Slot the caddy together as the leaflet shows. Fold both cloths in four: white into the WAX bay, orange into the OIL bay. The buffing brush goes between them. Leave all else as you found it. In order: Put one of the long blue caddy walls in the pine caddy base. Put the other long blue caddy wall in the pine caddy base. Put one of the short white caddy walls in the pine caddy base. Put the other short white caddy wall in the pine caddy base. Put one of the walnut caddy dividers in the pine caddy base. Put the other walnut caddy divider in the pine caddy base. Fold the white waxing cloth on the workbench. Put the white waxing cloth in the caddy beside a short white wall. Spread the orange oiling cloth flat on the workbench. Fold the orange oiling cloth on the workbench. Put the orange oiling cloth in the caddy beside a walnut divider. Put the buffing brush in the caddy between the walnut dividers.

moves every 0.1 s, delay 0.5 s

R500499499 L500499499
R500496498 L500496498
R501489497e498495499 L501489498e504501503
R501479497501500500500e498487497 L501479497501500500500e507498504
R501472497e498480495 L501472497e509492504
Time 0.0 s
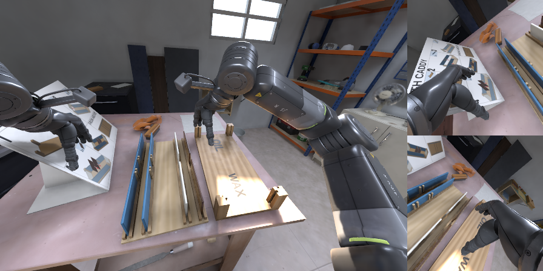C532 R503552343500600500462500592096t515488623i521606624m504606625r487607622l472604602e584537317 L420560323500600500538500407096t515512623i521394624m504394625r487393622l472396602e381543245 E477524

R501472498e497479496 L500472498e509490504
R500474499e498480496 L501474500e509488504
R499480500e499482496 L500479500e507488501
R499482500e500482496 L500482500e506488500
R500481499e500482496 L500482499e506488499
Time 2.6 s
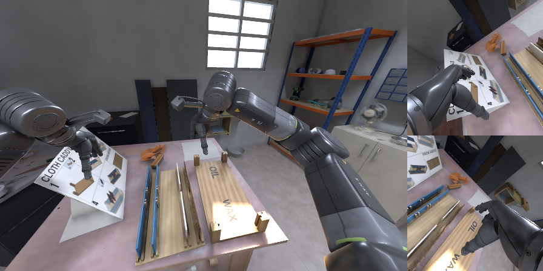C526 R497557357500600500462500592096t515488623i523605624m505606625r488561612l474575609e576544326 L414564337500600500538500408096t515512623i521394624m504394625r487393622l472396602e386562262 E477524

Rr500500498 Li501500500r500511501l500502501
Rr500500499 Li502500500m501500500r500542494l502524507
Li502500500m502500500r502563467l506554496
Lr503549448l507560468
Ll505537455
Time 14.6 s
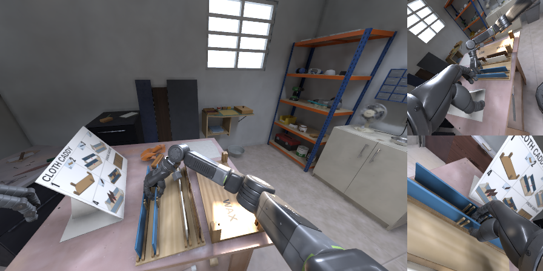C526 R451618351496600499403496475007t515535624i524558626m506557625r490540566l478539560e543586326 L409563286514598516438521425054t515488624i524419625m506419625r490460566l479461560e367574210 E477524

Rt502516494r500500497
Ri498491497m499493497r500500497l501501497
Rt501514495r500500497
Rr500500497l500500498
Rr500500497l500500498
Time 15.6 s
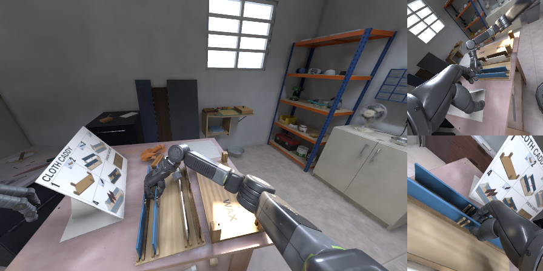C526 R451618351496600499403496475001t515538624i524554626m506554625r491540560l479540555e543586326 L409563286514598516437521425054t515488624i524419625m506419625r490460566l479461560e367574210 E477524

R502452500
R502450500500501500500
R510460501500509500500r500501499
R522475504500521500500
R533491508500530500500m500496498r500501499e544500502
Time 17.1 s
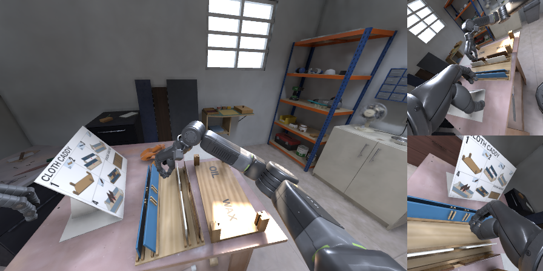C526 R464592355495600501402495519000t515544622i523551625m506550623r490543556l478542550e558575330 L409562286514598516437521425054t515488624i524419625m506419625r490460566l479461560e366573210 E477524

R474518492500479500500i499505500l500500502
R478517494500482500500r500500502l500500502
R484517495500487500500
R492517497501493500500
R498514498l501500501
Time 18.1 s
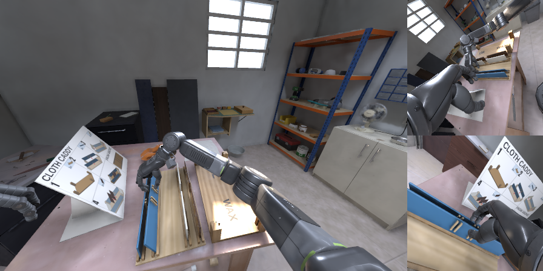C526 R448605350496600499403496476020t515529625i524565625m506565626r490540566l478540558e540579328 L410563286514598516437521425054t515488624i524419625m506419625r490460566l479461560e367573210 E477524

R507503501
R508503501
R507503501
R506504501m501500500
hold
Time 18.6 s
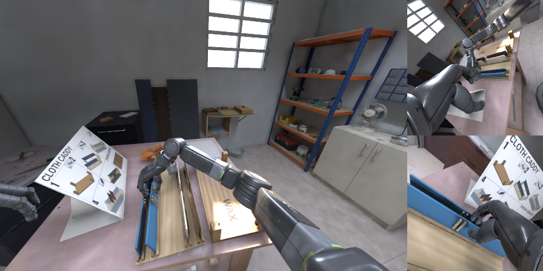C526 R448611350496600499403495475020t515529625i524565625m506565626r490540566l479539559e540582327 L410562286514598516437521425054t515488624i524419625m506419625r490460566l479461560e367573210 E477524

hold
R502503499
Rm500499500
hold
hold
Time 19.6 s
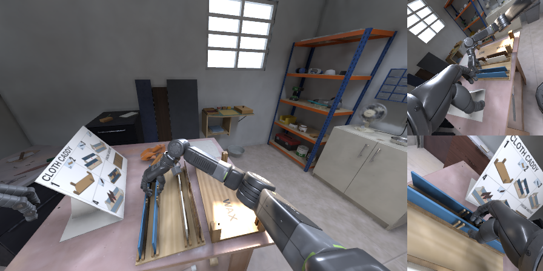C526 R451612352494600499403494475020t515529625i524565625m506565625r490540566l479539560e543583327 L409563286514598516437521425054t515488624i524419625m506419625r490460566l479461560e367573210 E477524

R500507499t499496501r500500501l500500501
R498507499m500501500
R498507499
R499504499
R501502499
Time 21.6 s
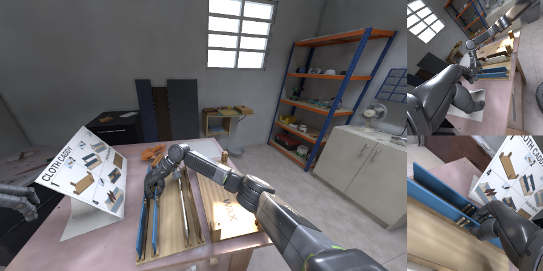C526 R451618352496600499403496475002t515537625i524554626m507555626r490540566l478539559e543586326 L409562286514598516437521425054t515488624i524419625m506419625r490460566l479461560e367573210 E477524

hold
R501497499r500501498l500501498
R501489499
R501478500
R501466500t501515495r499501498l500501499e498481506
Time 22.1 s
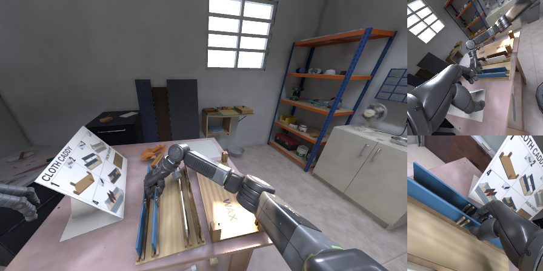C526 R451618351496600499403496475001t515538624i524554626m506555625r490540560l479539555e543586326 L410562286514598516437521425054t515488624i524419625m506419625r490460566l479461560e367573210 E477524

R501456500
R502451499
R505452500500503500500i498492497r500502499l500501499
R516467503500514500500
R528483506500526500500
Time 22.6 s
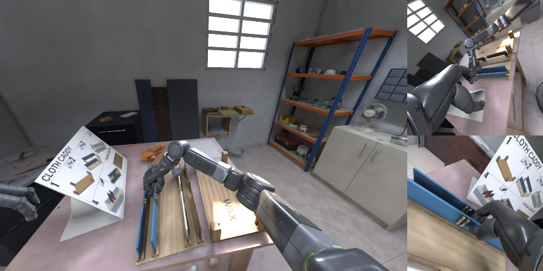C526 R451612352496600499403496475001t515538624i524554626m506555625r490541558l479540552e543584327 L409562286514598516437521425054t515488624i524419625m506419625r490460566l479461560e367573210 E477524

R536494508500533500500
R537497508500535500500
R536499508500534500500
R536499508500535500500e536497496
R536499508499534500500
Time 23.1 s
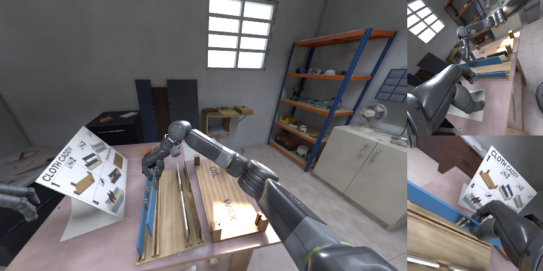C526 R455593353496600500401496487001t514538624i524554625m506555625r490543556l478542551e544574330 L410563286514598516438521425054t515488624i524419625m506419625r490460566l479461560e367573210 E477524

R536499509499535500500
R536499509500535500500
R536499508500535500500
R536499508500535500500
R536498508500535500500
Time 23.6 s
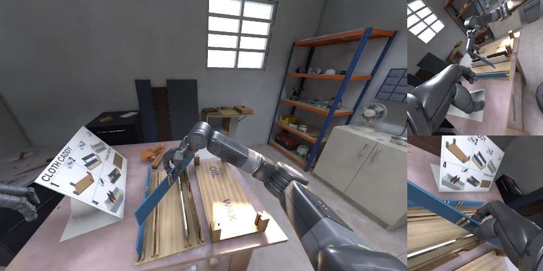C526 R473592357496600503411496546001t514538624i524554625m506555625r490543556l478542551e565575329 L409562286514598516437521425054t515488624i524419625m506419625r490460566l479461560e367573210 E477524

R536499509500535500500
R536499508500535500500
R536499509499535499500
R536498509499535499500e502494501
R536499509500535499500e506486501
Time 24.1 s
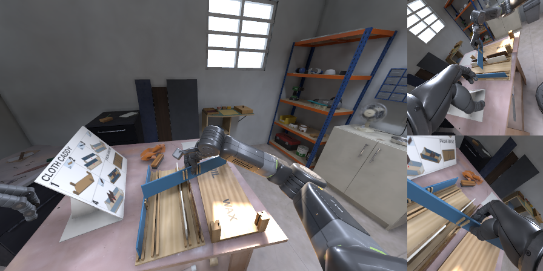C526 R490592362498600504454495589001t514538624i524554625m506555625r490543556l478542551e575574326 L409562286514598516437521425054t515488624i524419625m506419625r490460566l479461560e366573210 E477524

R536499508500535500500e507477501
R535498508500534500500e507473501
R536498509500534500500e506466501
R536499509500534499500e506460500
R537498509500535500500e506457498
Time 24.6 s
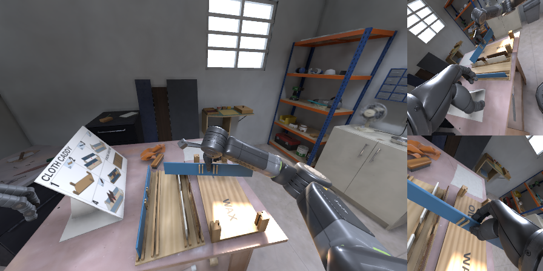C526 R509592366500600504514496599001t514538624i524554625m506555625r490543556l478542551e578573325 L409562286514598516437521425054t515488624i524419625m506419625r490460566l479461560e367573210 E477524

R536498508500535500500e501461498
R536498508500535500500e500467498
R534499508500533500500e497473497
R531501508500530500500e496479498
R522508505500521500500e496486499
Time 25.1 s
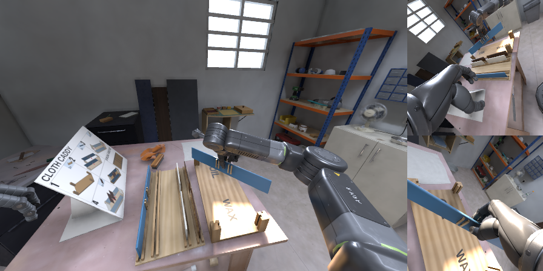C526 R525592370503600504563495578001t514538624i524554625m506555625r490543556l478542551e582558326 L409563286514598516437521425054t515488624i524419625m506419625r490460566l479461560e366573210 E477524

R512513502500511500500e497494500
R505510500500504500500e497497501
hold
R500499499500500500500
hold
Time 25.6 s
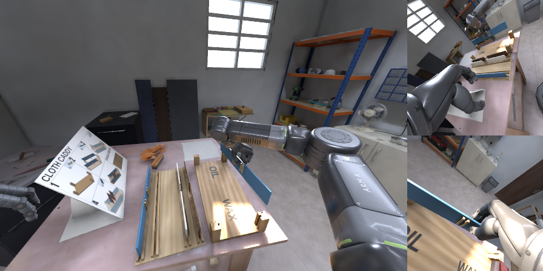C526 R544593375504600501597496525001t514538624i524554625m506555625r490543556l478542551e582542324 L409562286513598516437521425054t515488624i524419625m506419625r490460566l479461560e366573210 E477524

hold
hold
hold
R499503498501501499500
R498506497502503498500e495500502
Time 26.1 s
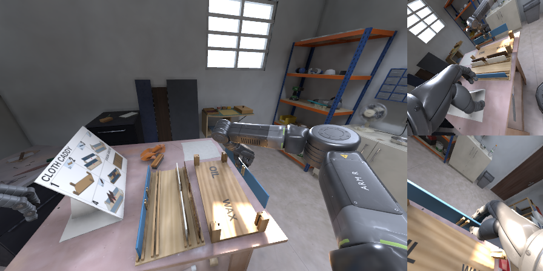C526 R545597375504600501598496519001t514538624i524554625m506555625r490543556l478542551e581540324 L409563286514598516437521425054t515488624i524419625m506419625r490460566l479461560e366573210 E477524

R498505497e496498501
hold
R500499499
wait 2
R501502499
R501504499e498496500
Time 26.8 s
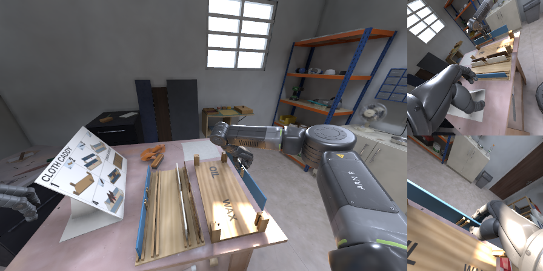C526 R545599375506600502598493516001t514538624i524554625m506555625r490543556l478542551e580541325 L409563286514598516437521425054t515488624i524419625m506419625r490460566l479461560e366573210 E477524

R501506499e499495499
R500505499e497495500
R501506499
R500504499
R501504499
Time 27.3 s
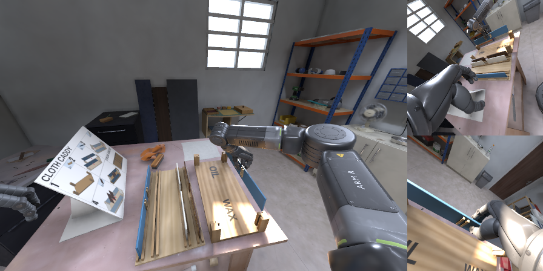C526 R545599375506600502598494516001t514538624i524554625m506555625r490543556l478542551e579540325 L409562286514598516437521425054t515488624i524419625m506419625r490460566l479461560e366573210 E477524

hold
hold
hold
R501500499499499500500t503523490i497488495m499489495r500500501
R501500499498499500500t504529486i496485493m499486493
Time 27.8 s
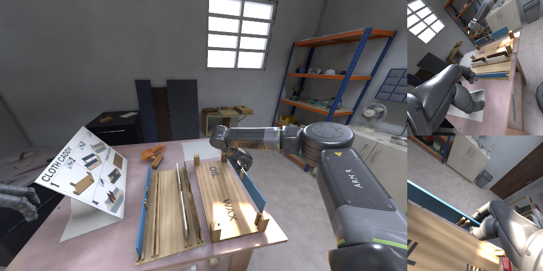C526 R545602375506600502598494516001t514538624i524554625m506555625r490543556l478542551e579539325 L409563286514598516437521425054t515488624i524419625m506419625r490460566l479461560e366574210 E477524

R501499498497500500500t504530485
R501499498497500500500i497484493m500486492r500500499
R501501498t505529486
R501503498
R500503498
R500502499
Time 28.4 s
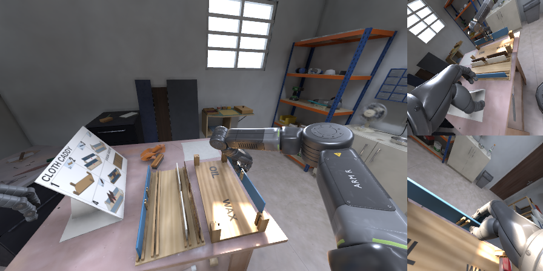C526 R545603375506600502598494517000t514539624i523554625m505554625r490543556l478542551e579540325 L409563286514598516437521425054t515488624i524419625m506419625r490460566l479461560e366574210 E477524

hold
hold
hold
R501505499
R500512499501500499500
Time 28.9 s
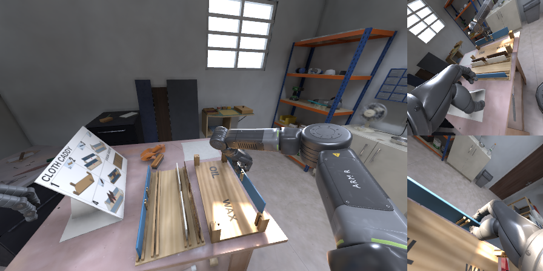C526 R545604374506600498598494517000t515539624i521554625m509554625r490543556l478542551e578540325 L409563286514598516437521425054t515488624i524419625m506419625r490460566l479461560e366573210 E477524

R500519499
R501522498501500499500i499485493m496485492
R501523498
R501523499
R501519499i496486494m499486492e497506502
R501513499
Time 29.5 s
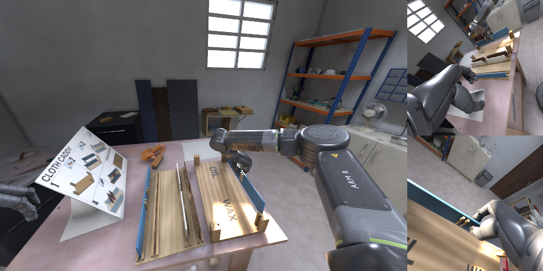C526 R545606375506600499598494517000t515539624i521554625m509554625r490543556l478542551e578541326 L409563286514598516437521425054t515488624i524419625m506419625r490460566l479461560e366574210 E477524

R501506500
Rt503529486m495485492
R502505500
hold
hold
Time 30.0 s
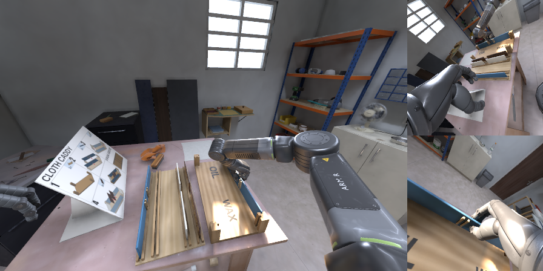C526 R545617374508600500598493517000t515539624i524554625m507554625r490543556l478542551e576546327 L409563286514598516437521425054t515488624i524419625m506419625r490460566l479461560e366573210 E477524

R501500501500500500500
hold
Rm495484491
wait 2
R501499500
hold
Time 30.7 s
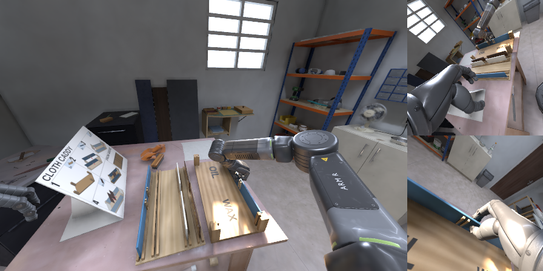C526 R544617375508600500598492517000t515539624i523554626m509554625r490543556l478542551e576546327 L409563286514598516437521425054t515488624i524419625m506419625r490460566l479461560e367573210 E477524

hold
Rm495483490
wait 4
Rt503523490i498489496m497486493
Rt501509497i500496499m499495498
Rt500499500i500501500m501500500
Rm502501500
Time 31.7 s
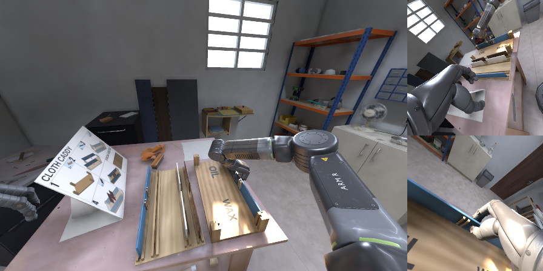C526 R544617375508600500598492517000t515539624i523554626m508554625r490543556l478542551e576546327 L409562286514598516437521425054t515488624i524419625m506419625r490460566l479461560e366573210 E477524

Rt500499500i499502500m501502500
Rt500498500i500502500m500502500
Rt500495499i500505499m500506499r500500501l500500501
Rt500495500r500498504l500498504
Rt500497500m499503500r500499504l500499503
Rr500498506l500499504
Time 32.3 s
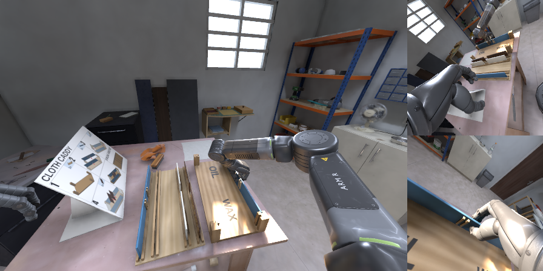C526 R544617375508600500598492517004t515537624i523556626m508556626r490543556l478542551e576546327 L409562286514598516437521425054t515488624i524419625m506419625r490460566l479461560e366573210 E477524

R500498499t500497500i501504500m499502500l501500502
R501494498m499503500r500500503l501498504
R502487498r500500502
R501474498m500501500r500500502l501499503
R498463497499497500500r500500502
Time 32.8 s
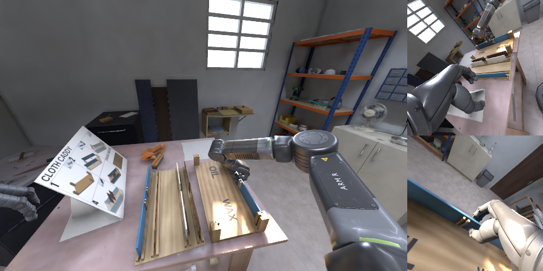C526 R544617375508600500598492517014t515532624i523561625m507562625r490542560l478541554e576546327 L409562286514598516437521425054t515488624i524419625m506419625r490460566l479461560e366573210 E477524

R485466495499486500500
R471480491500474500500r500500501e499485497
R461491489500465500500e495488499
R458497488500463500500e497491499
R458499488500462500500e496495500
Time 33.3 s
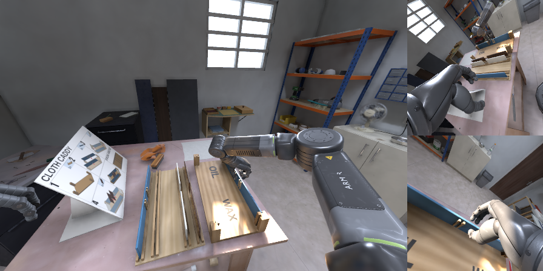C526 R544610374507600500598493518020t515529624i524564625m506564625r490540565l479539559e577544326 L409562286514598516437521425054t515488624i524419625m506419625r490460566l479461560e366573210 E477524

R458499488500462501500e497497500
R459499489500462501500e500496499
R459498489500463501500e500495499
R459499488500462500500
R458499488500462500500
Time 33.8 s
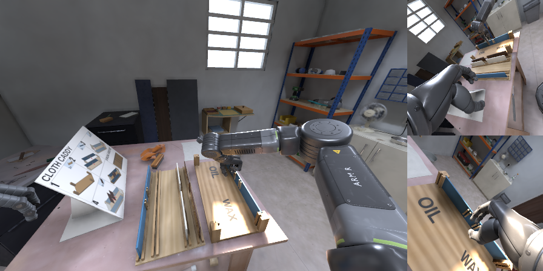C526 R528603370507600503577492563020t515529624i524565625m506564625r490541566l479539559e577537325 L409563286514598516437521425054t515488624i524419625m506419625r490460566l479461560e367574210 E477524

R459500488500462501500
R459499489500462501500e498502501
R460499489500463501500e496500501
R459499490499462500500e494500502
R459500490499462500500e492502503
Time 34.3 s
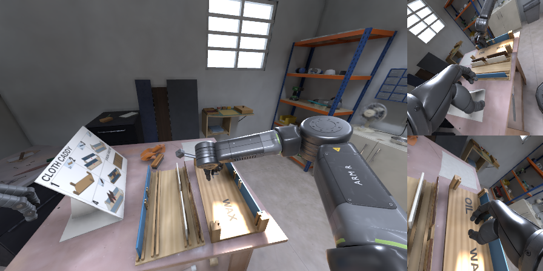C526 R506603365504600507521493597020t515529624i524565625m506564625r490541566l479539559e575535325 L409562286514598516437521425054t515488624i524419625m506419625r490460566l479461560e367573210 E477524

R459499490499462501500e488503504
R460500490499463501500e486502504
R460500490499463500500
R459500490499462500500
R458498490499462501500
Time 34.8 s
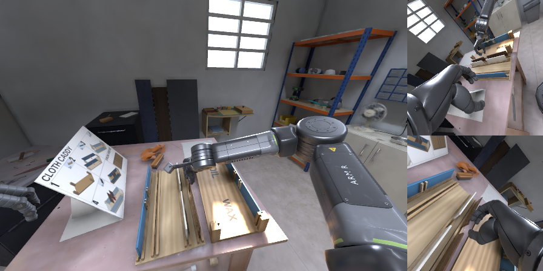C526 R485603359500600507456494590020t515529624i524565625m506564625r490541566l479539559e573536326 L409563286514598516437521425054t515488624i524419625m506419625r490460566l479461560e367574210 E477524

R459499491499462501500
R460500491499463500500
R462500490499464500500
R466500490500468500500
R476505492500476501500
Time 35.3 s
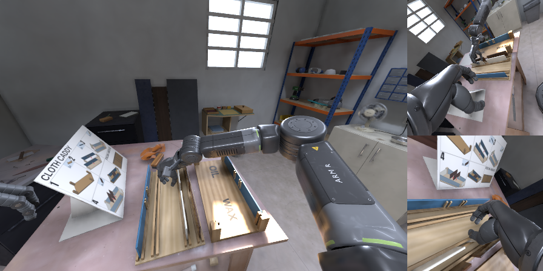C526 R466602354497600504413495549020t515529624i524565625m506564625r490541566l479539559e564537328 L409562286514598516437521425054t515488624i524419625m506419625r490460566l479461560e367573210 E477524

R486510495500485501500e476514498
R496508498500493501500
R500502500
hold
hold
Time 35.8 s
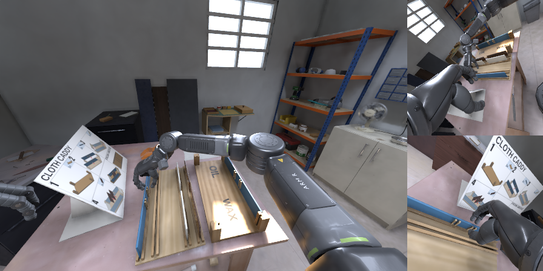C526 R444603349496600499401496484020t515529624i524565625m506564625r490541566l479539559e545551331 L409562286514598516437521425054t515488624i524419625m506419625r490460566l479461560e367573210 E477524

hold
R500505499
R500512499t500501500i500499500m500499500
R500519499t501503500i499499500m500498499
R500520499t500501500i500499500m500499500
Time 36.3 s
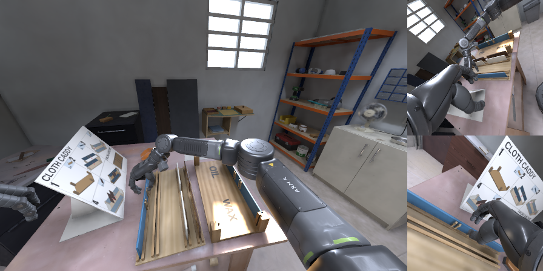C526 R441606349495600499403495475020t515529624i524565625m506564625r490541566l479539559e539555331 L410562286514598516437521425054t515488624i524419625m506419625r490460566l479461560e367573210 E477524

R501520499t501503500i500499500m500498500
R501515499t501507498i500497499m500496499r500500497l500501498
R501508499t500499500i500500501m500501500r500499500l500500501
Ri500501501r500500501l500500501
hold
Rt500500501i500497500m500498501
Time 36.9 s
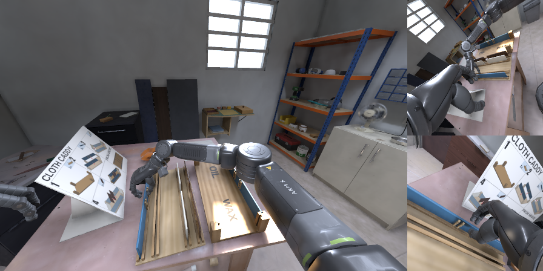C526 R441613348495600499403495475017t515531624i524564625m506563625r490541566l479539559e538559331 L410562286514598516437521425054t515488624i524419625m506419625r490460566l479461560e367573210 E477524

Rt500503501i500494500m500495501
Rt500504501i500494500m500495500
Rt500505500i500494500m500494500
Rt500506500i500494500m500494500
Rt500506500i500493500m500494500
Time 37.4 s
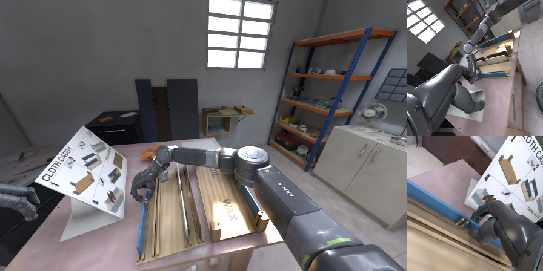C526 R440617348495600499403495475017t515531624i524563626m506563625r490540566l479539560e538562331 L410562286514598516437521425054t515488624i524419625m506419625r490460566l479461560e367573210 E477524

Rt500502499i500497499m500498499
Rt501508497i499496498m499497498r500500499l500500499
Rt501514494i498494497m499495496r500500497l500500497
Rt502518493i498492496m499493496l501500497
Rt502516494r500500497
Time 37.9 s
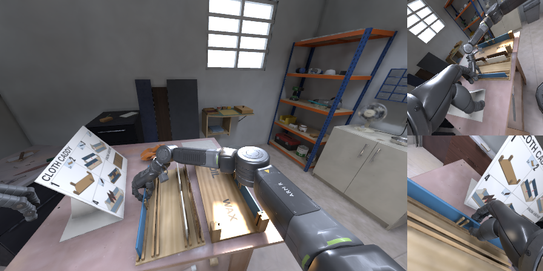C526 R440617348495600499403495475004t515536625i524555626m506556626r490540566l479539560e538562331 L410562286514598516437521425054t515488624i524419625m506419625r490460566l479461560e367573210 E477524

Rr500500497l501501497
Ri497491497r500500497
Rr500500497l500500498
R502498500r500500497l500500498
hold
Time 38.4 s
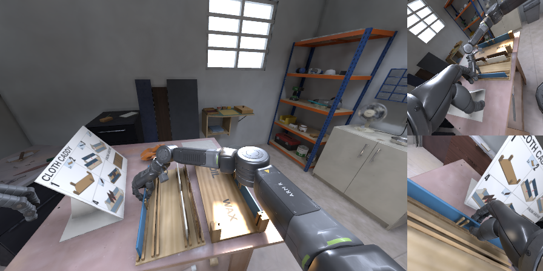C526 R441617348495600499403495475001t515538624i524554626m506554625r490540564l479539557e538562331 L410562286514598516437521425054t515488624i524419625m506419625r490460566l479461560e367573210 E477524

hold
Rr499501498l500501498
hold
hold
R501490500r500502499l500501499
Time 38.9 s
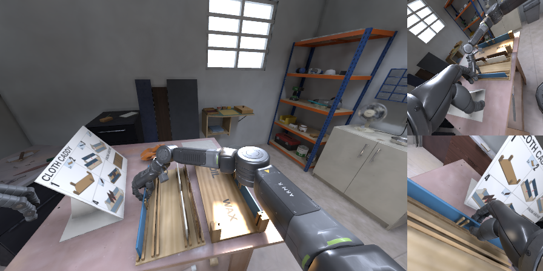C526 R441617348495600499403495475001t515538624i524554626m506554625r490540559l479540554e538562331 L410562286514598516437521425054t515488624i524419625m506419625r490460566l479461560e367573210 E477524

R501480500e500486500
R501468499
R501460499
R501454499
R504456500
R518465504e513481501
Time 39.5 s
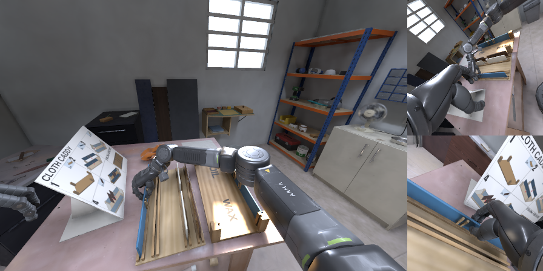C526 R441615349495600499403495475001t515538624i524554626m506554625r490542556l478541551e538561331 L410562286514598516437521425054t515488624i524419625m506419625r490460566l479461560e367573210 E477524

R533477509
R546488514500501500500
R551495515500502500500
R553499516e544501498
R552499515500501500500e542502496
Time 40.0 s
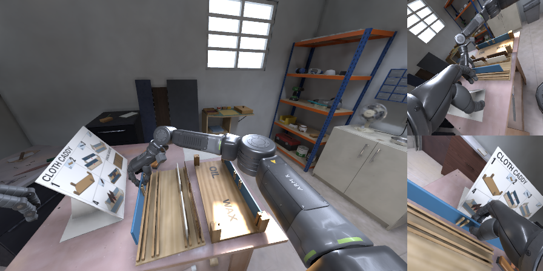C526 R441598349495600499403495475001t515538624i524554626m506554625r490543556l478542551e539551331 L410563286514598516437521425054t515488624i524419625m506419625r490460566l479461560e367573210 E477524

R552498515500501500500e540500494
R552499515
R552499515500502500500
R552500515
R550500514
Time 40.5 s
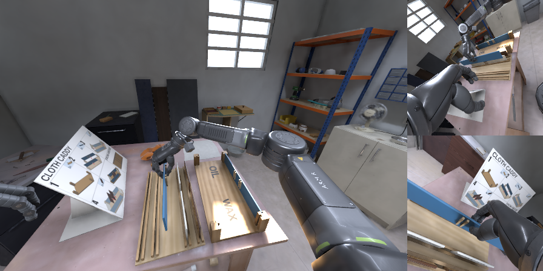C526 R464592356495600499403495477001t515538624i524554626m506554625r490543556l478542551e557548331 L410562286514598516437521425054t515488624i524419625m506419625r490460566l479461560e367573210 E477524

R545502513499501500500e526502490
R530508509
R515513504
R504509500500500499500
hold
